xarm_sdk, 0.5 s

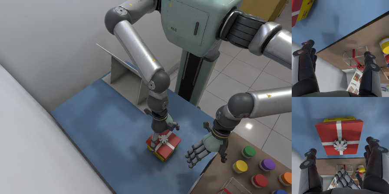R 493 208 126, 1 22 -98, -100 -4 -2, 126, tips 0 -76 145, 23 74 147, 0 74 146, -23 74 146. L 446 402 122, 35 15 -93, -72 68 -16, 126, tips 0 76 145, 23 -74 147, 0 -74 147, -23 -74 147. Base. Camera 746 366 826, -41 -43 -81, -70 72 -3
right.set_servo_cartesian([492.5, 208.3, 126.3, -178.7, 12.4, -87.7])
right.set_gripper_position(850)
right.move_thumb(0.0, -75.8, 144.7)
right.move_index(23.0, 73.8, 146.5)
right.move_middle(0.0, 73.8, 146.4)
right.move_ring(-23.0, 74.4, 146.1)
left.set_servo_cartesian([445.8, 401.8, 122.1, -170.4, 20.2, -130.1])
left.set_gripper_position(850)
left.move_thumb(0.0, 75.7, 145.1)
left.move_index(23.0, -74.1, 146.6)
left.move_middle(0.0, -74.2, 146.7)
left.move_ring(-23.0, -74.1, 146.8)
base.move(0.0, 0.0, 0.0)

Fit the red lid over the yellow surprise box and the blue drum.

right.set_servo_cartesian([534.0, 145.2, 180.2, -167.0, 12.6, -86.5])
right.move_thumb(0.0, -76.1, 144.4)
right.move_index(23.0, 73.7, 146.6)
right.move_middle(0.0, 74.5, 146.5)
right.move_ring(-23.0, 74.3, 146.2)
left.set_servo_cartesian([445.8, 401.7, 122.2, -170.4, 20.2, -130.1])
left.move_thumb(0.0, 75.6, 145.2)
left.move_index(23.0, -74.0, 146.7)
left.move_middle(0.0, -74.1, 146.8)
left.move_ring(-23.0, -73.6, 147.1)
